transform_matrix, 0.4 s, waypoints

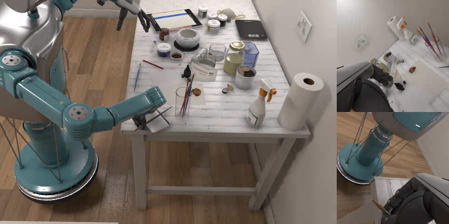R 526 -201 20, 11 -6 -99, -68 73 -12, 4, tips 15 33 124, 22 52 126, 4 54 125. L 483 90 304, 0 0 -100, -100 0 0, 96, tips 15 12 123, 21 -106 124, 4 -106 125. Camera 608 -1049 950, 3 71 -71, 100 0 3
right matrix: -0.727 -0.678 0.112 0.526 -0.685 0.726 -0.057 -0.201 -0.043 -0.118 -0.992 0.020; gripper: 0.004; thumb: 0.015 0.033 0.124; index: 0.022 0.052 0.126; middle: 0.004 0.054 0.125
left matrix: 0.000 -1.000 -0.001 0.483 -1.000 0.000 0.000 0.090 0.000 0.001 -1.000 0.304; gripper: 0.096; thumb: 0.015 0.012 0.123; index: 0.021 -0.106 0.124; middle: 0.004 -0.106 0.125

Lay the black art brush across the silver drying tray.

right matrix: -0.727 -0.677 0.112 0.526 -0.685 0.726 -0.057 -0.201 -0.043 -0.118 -0.992 0.020; gripper: 0.024; thumb: 0.015 0.026 0.124; index: 0.022 0.066 0.126; middle: 0.004 0.065 0.125
